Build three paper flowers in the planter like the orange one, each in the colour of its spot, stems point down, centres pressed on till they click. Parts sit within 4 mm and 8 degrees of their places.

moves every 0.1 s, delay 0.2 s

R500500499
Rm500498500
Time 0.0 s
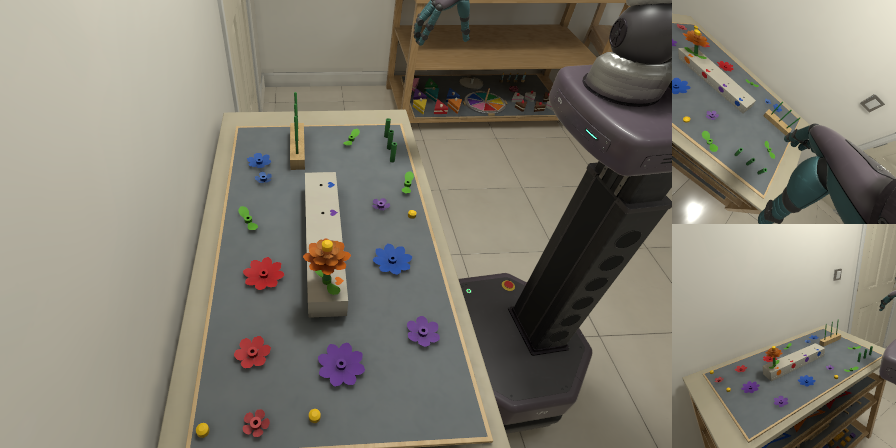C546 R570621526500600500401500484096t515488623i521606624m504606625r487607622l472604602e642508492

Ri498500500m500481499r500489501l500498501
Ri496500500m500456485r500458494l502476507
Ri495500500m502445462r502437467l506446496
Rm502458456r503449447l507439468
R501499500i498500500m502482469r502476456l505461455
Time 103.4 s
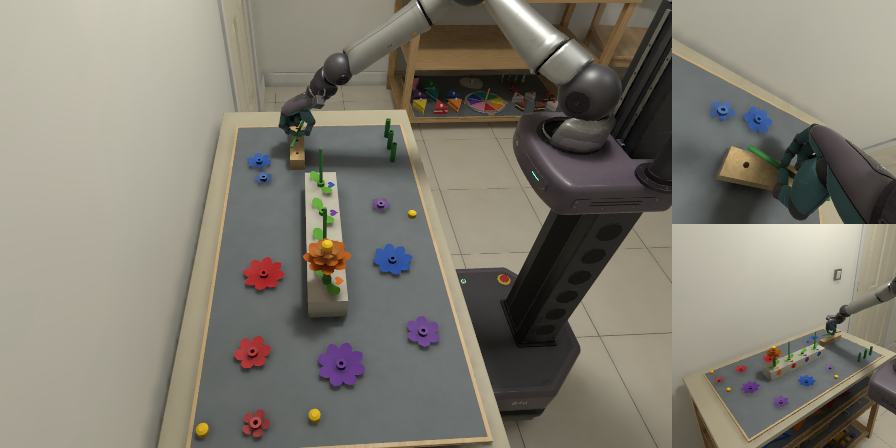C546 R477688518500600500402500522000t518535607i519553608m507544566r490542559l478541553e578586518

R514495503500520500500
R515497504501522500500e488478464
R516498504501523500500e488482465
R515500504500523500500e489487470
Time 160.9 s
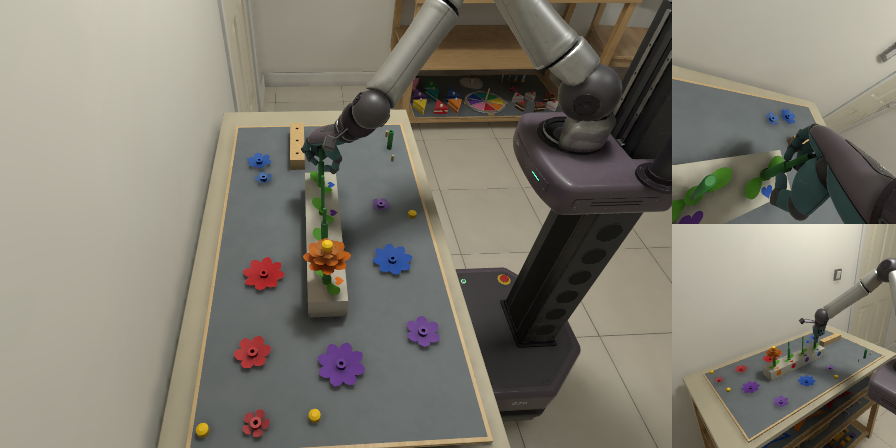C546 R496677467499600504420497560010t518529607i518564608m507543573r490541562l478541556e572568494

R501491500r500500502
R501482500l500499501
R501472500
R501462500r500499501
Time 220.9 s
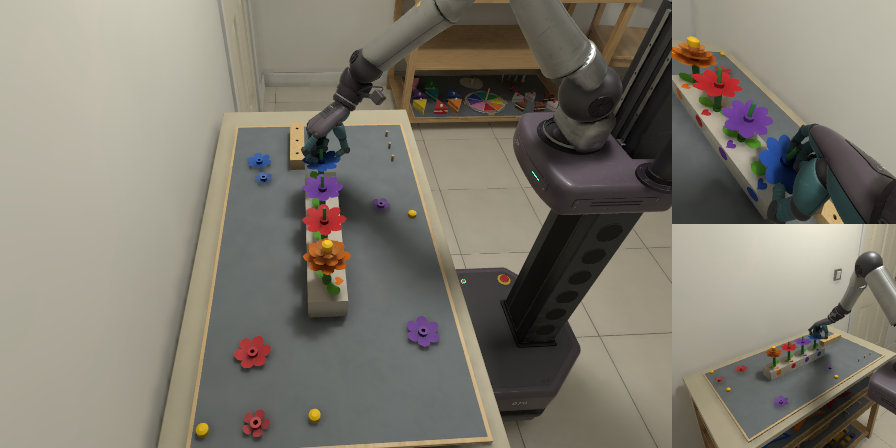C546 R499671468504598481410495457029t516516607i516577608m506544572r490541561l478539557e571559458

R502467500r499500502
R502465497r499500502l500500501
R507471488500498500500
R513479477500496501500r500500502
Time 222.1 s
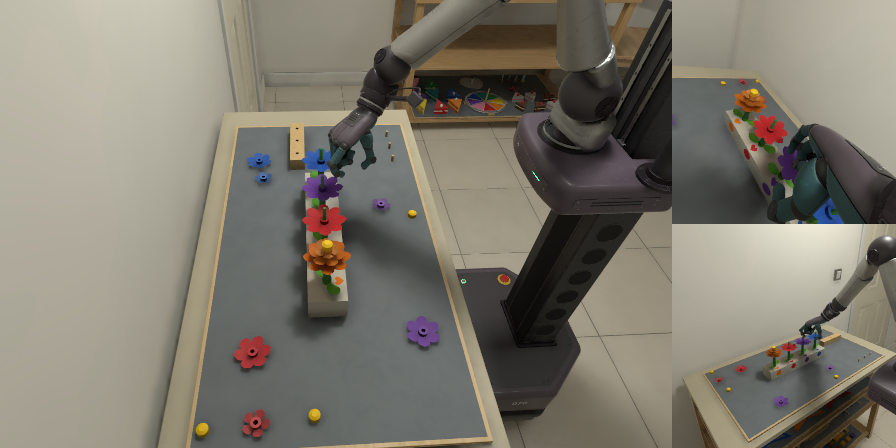C546 R514659437505598481419493442029t516516607i516577608m506544574r490540566l479539560e588546449

R530520445500491501500
R530521446500491501500
R529523446499491501500
R529524446499491501500
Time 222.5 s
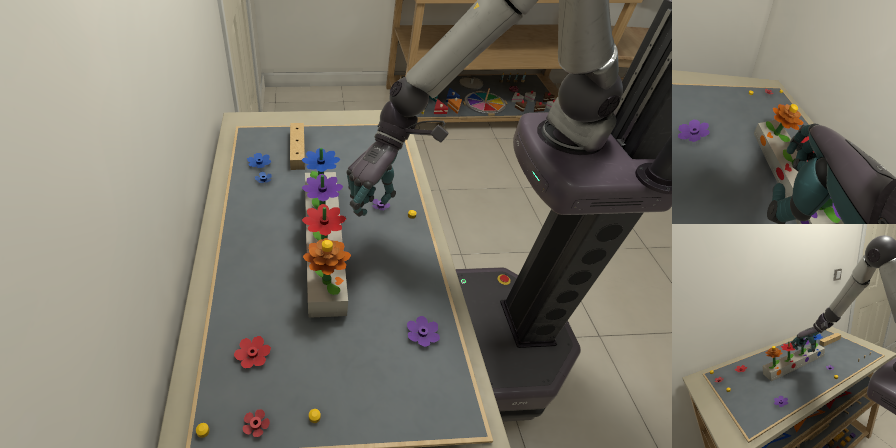C546 R526667414507598482427492432029t516516607i516577608m506544574r490540566l479539560e590547443

R529526447499491501500
R529527448499491501500
R528528449499492501500
R527530449499492501500
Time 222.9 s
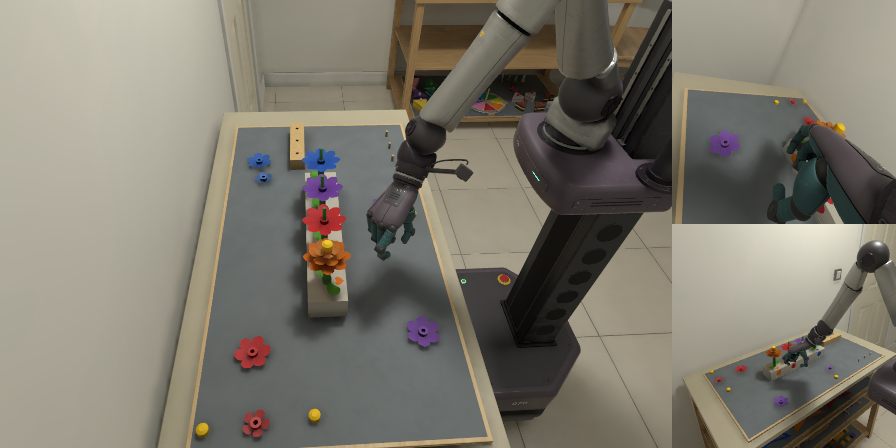C546 R535676397507598482435491425029t516516607i516577608m506544574r490540566l479539560e588550437

R525531454500492501500
R522532460500493501500e494527464
R517529469499495500500e495526468
R513527478499496500500
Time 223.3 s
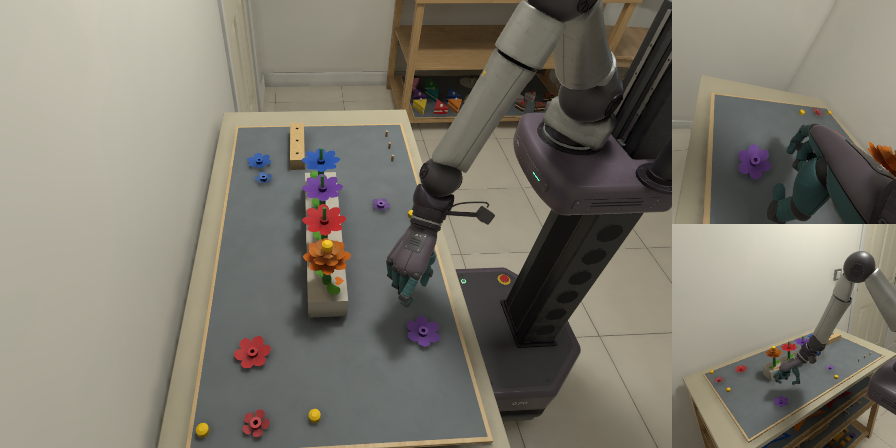C546 R545689377509598482444490418029t516516607i516577608m506544574r490540566l479539560e584559423

R507520488
R504512495
R501505499
R501502501
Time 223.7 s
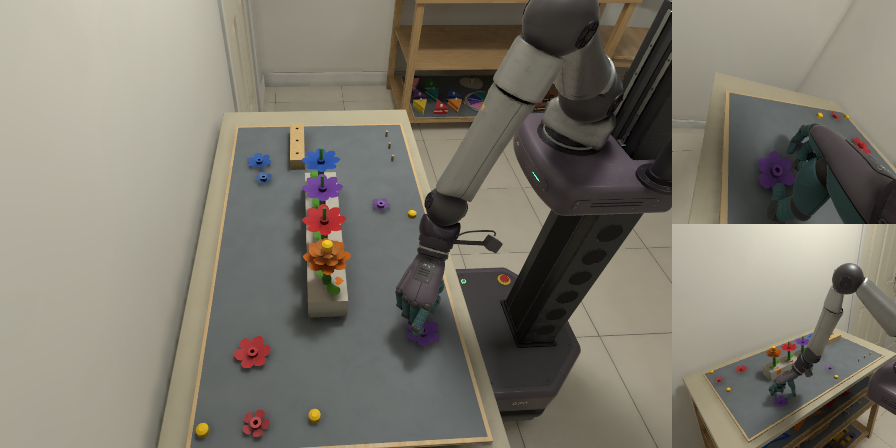C546 R549697371509598482447490416029t516516607i516577608m506544574r490540566l479539560e582566416

hold
R501500501
hold
hold
R502505502t500502500i500499500
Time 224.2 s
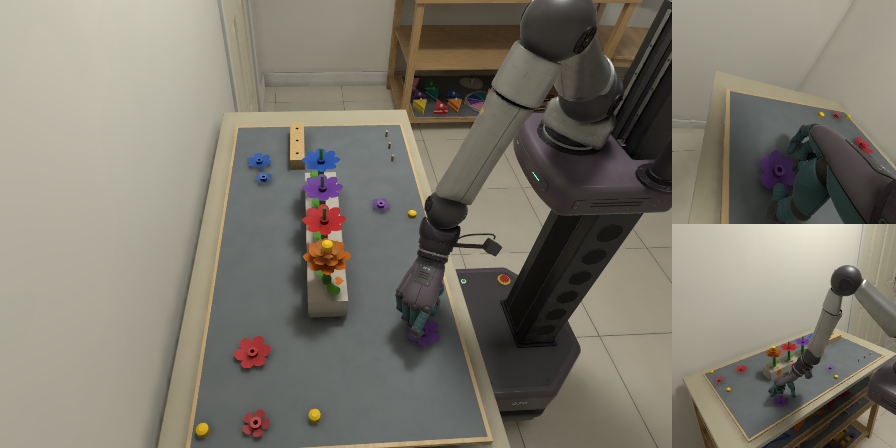C546 R549698371509598482447490416029t516516607i516577608m506544574r490540566l479539560e582567415

R502510504i500497499m500500499r500500499l500500499
R502514504t500502499i500498499m500500501r500501500l501500500
R501513503i500499500
R501510502m500500501
R501506501
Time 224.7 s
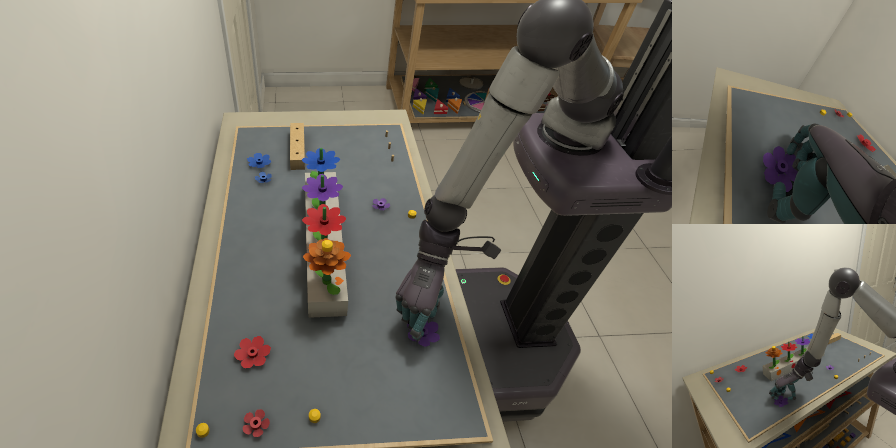C546 R549701372509598482447490416026t516518607i516575607m506544574r490540566l479539559e580571413

R501503501
hold
R501500501t501500500
Rt502500500
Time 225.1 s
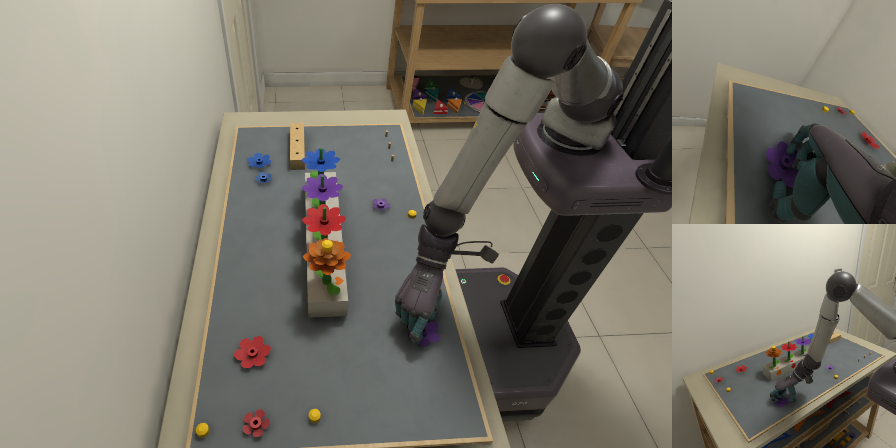C546 R549704372509598482447490416026t516519606i516575608m506544575r490541566l479539560e579572413

hold
Rt501504500i501495500
Rt500504500
Ri500495500
Rt499498501i500499500
Rt499500500i500498499m500500498r500500499l500500499
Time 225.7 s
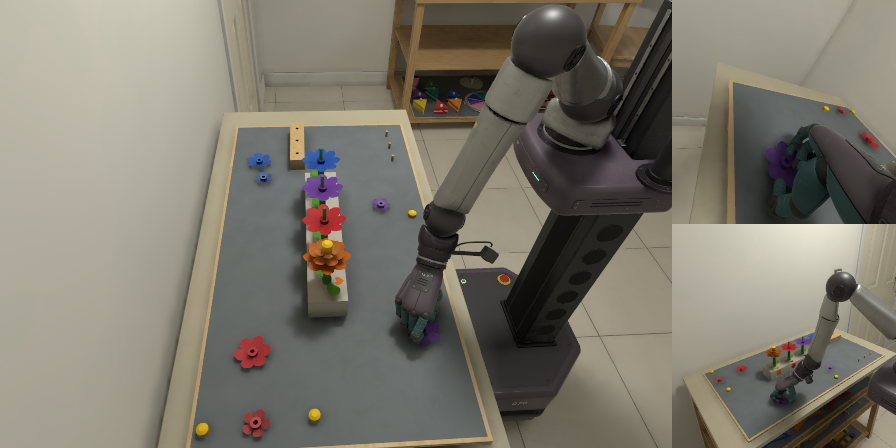C546 R549704372509598482447490416021t517521606i517571608m506544575r490541566l479539560e579572413

Rt499501500i500497499m500500497r500500497l500500497
Rt500503500i501496499m500500497
Rm500500497r500500497
Rm500500497r500500497l500500497
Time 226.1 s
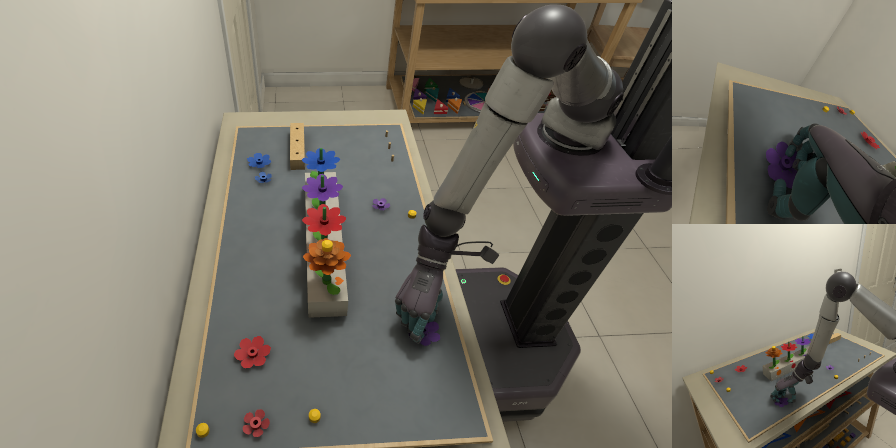C546 R549704372509598482447490416020t517521606i517570607m506544572r490541564l479539557e579572413

Rt500503499m500500497
R501499500i500497499m500500497r500500497l500501498
R501498500m500500497r500501498
R501497500
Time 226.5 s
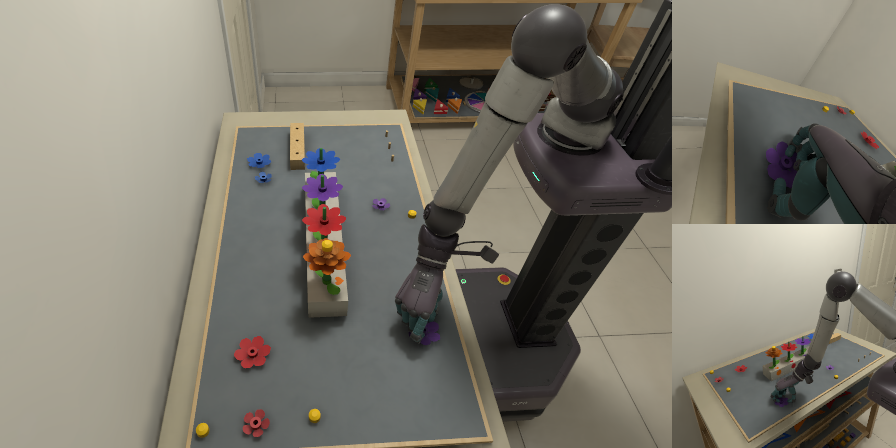C546 R549704372509598482447490416019t517522606i517570608m506544568r490540561l479539555e579572413

R501495501
R500491501
R500482502t500502499i501496499l500501499
R499472504500501500500
